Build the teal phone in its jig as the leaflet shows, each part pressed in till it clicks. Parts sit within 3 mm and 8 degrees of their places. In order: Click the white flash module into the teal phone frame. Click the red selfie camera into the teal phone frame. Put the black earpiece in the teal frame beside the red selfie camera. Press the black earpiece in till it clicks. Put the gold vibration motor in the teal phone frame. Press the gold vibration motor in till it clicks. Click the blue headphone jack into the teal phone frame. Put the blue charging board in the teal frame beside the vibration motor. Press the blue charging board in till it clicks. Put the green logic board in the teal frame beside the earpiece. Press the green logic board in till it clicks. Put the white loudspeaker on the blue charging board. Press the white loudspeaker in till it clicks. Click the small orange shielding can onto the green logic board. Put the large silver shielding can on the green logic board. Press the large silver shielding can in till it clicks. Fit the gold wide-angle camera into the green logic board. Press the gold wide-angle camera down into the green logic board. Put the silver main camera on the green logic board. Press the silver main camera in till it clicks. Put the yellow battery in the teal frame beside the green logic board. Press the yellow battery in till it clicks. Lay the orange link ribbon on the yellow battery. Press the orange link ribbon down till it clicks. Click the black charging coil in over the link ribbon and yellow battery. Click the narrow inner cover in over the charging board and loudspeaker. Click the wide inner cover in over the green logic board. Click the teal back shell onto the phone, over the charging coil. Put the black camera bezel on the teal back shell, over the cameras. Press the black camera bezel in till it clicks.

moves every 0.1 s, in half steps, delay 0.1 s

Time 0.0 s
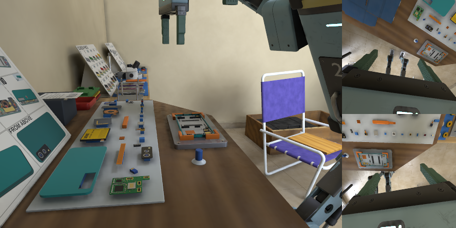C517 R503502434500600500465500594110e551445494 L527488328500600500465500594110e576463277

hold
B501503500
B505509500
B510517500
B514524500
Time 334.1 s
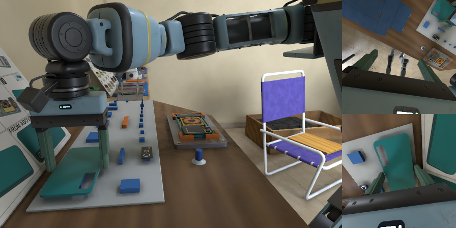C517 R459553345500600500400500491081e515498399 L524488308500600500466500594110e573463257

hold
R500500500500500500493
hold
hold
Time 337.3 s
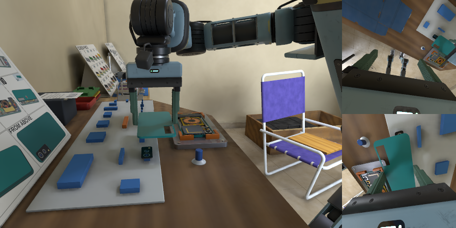C517 R493544377499600500400499491075e517500450 L524488308500600500466500594110e573463257

R546500542e522496548
R546498542
R548496544
R546498544
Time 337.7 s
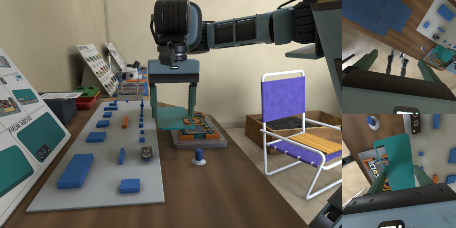C517 R503543387499600500400499491075e522499461 L524487308500600500466500594110e573463257

R544500542
R537508535
R528514526
R517520515
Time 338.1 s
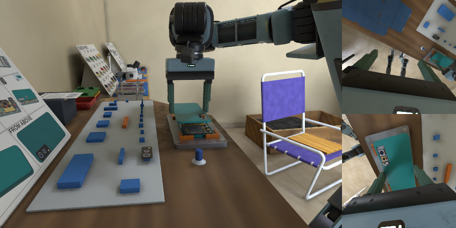C517 R513543396500600500400500491075e529498471 L524488308500600500466500594110e573463257

R507522507
R502518502
R500514500
hold
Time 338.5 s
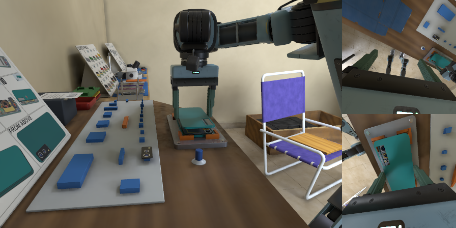C517 R515548398500600500400500491075e531500473 L524488308500600500466500594110e573463257

hold
hold
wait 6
R500502500
hold
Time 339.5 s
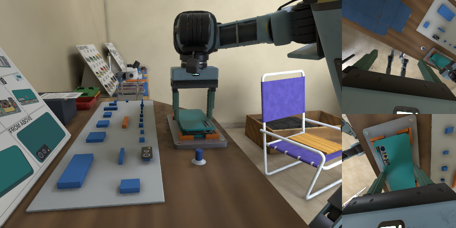C517 R515549398500600500400500491075e531500473 L524488308500600500466500594110e573463257

R500502500
R500504500
R498504500
R498504500
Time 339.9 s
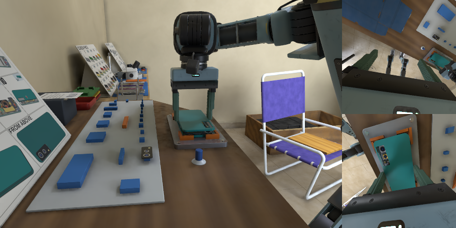C517 R515549398500600500400500491075e531500473 L524488308500600500466500594110e573463257

R500504500
R500504498
hold
R500502500
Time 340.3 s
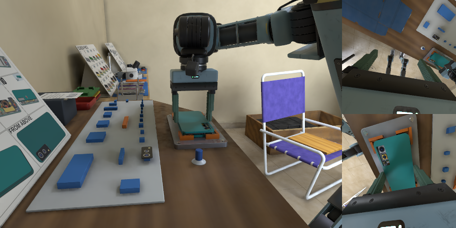C517 R515550398500600500400500491075e531501473 L524488308500600500466500594110e573463257

hold
hold
hold
R500500500500502500500
hold
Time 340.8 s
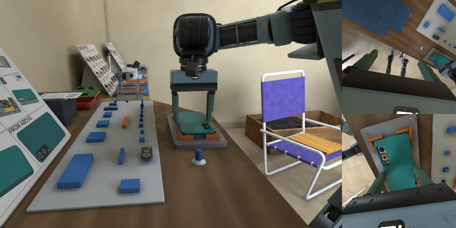C517 R515550398500600500400500491075e531501473 L524488308500600500466500594110e573463257

hold
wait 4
R500502500
hold
hold
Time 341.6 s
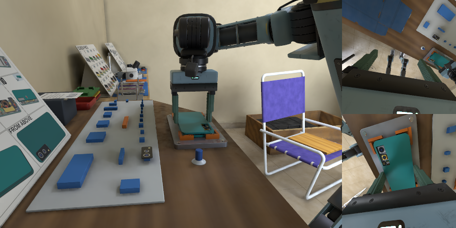C517 R515551398500600500400500491075e531501473 L524488308500600500466500594110e573463257

hold
R502502500
hold
R500502500
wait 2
R500502500
R500504500
hold
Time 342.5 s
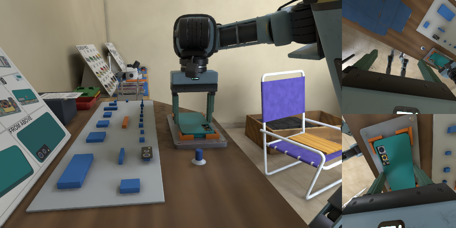C517 R515551398500600500400500491075e531501473 L524488308500600500466500594110e573463257

R500504500
R500504500
hold
hold
R500506500
hold
hold
R500508500
hold
hold
hold
R500510500
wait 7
R500504500
R500502500500500498514
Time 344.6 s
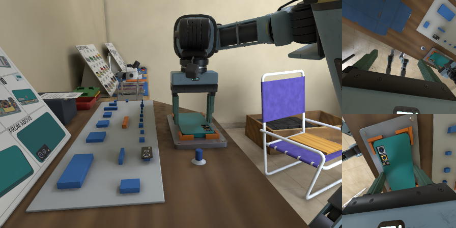C517 R515551398500600500400500491075e531501473 L524487308500600500466500594110e573463257

R500500500500500498509
hold
hold
hold
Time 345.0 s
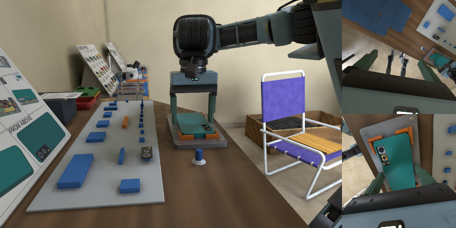C517 R515551398501600500400501491084e531501473 L524487308500600500466500594110e573463257

hold
R500494500
R500488498
R498478496
R493472493
R486470481
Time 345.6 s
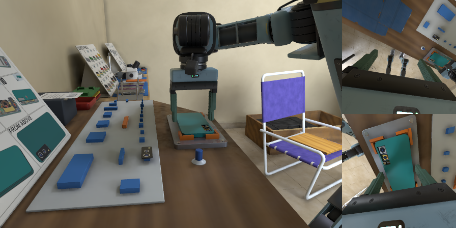C517 R515549397501600500400501491084e530500473 L524487308500600500466500594110e573463257

R477476470e475492470
R466486453e466494453
R459496439500500500460
R456502433500500500460
